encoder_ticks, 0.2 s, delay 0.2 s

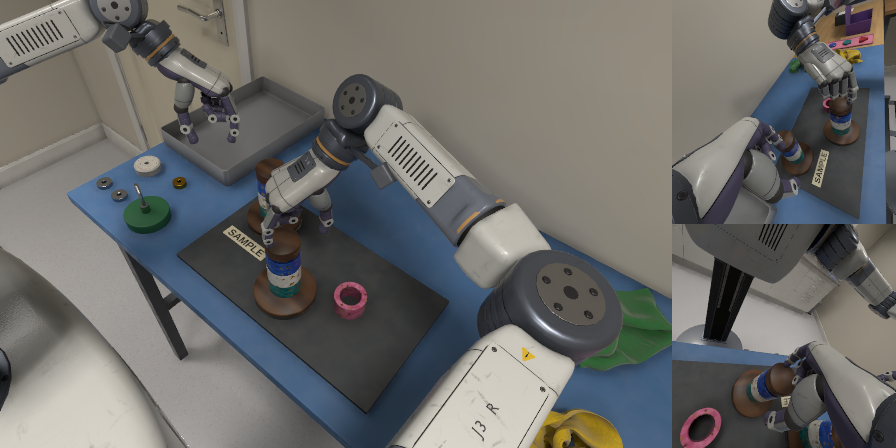R joints 90 9 -84 80 126 -88 -77, 430 77 174, -1 -1 -100, -86 50 0, 49, tips 15 3 124, 16 90 125, 6 43 74, -10 40 66, -21 39 59. L joints 79 78 -62 109 114 -73 -9, 460 294 233, -17 -17 -97, -71 70 0, 30, tips 15 -16 124, 15 -78 125, 6 -44 74, -10 -40 66, -21 -39 59. Torso joints 690. Camera 119 -219 675, 54 39 -74, 63 -78 5
3075,2146,1093,2959,3477,1044,1174,49,15,3,124,16,90,125,6,43,74,-10,40,66,-21,39,59,2947,2936,1342,3293,3342,1218,1949,30,15,-16,124,15,-78,125,6,-44,74,-10,-40,66,-21,-39,59,690

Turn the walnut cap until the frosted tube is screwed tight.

3070,2103,1102,2826,3464,989,1103,49,15,2,124,15,91,125,6,44,73,-10,40,65,-21,40,58,2948,2934,1342,3293,3341,1217,1951,30,15,-16,124,15,-78,125,6,-44,74,-10,-40,66,-21,-39,59,690
